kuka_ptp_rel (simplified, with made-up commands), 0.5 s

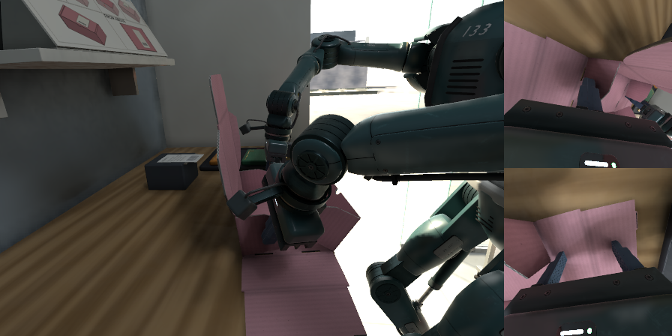R joints 100 15 -119 87 -88 60 -117, 512 -45 16, 17 2 -99, 14 -99 0, 84. L joints 82 72 -96 105 -80 45 -132, 489 277 48, 35 -46 -81, 28 -78 56, 0. Torso joints 348. Base. Camera 453 685 303, 14 -94 -32, -99 -13 -5

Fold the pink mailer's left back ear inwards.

R: PTP_REL {A1 0.04, A2 0.01, A3 -0.02, A4 0.10, A5 -0.05, A6 -0.01, A7 0.10}
R: GRIP(84.5)
L: PTP_REL {A1 1.90, A2 -14.97, A3 -2.07, A4 -8.16, A5 -7.01, A6 4.05, A7 -5.04}
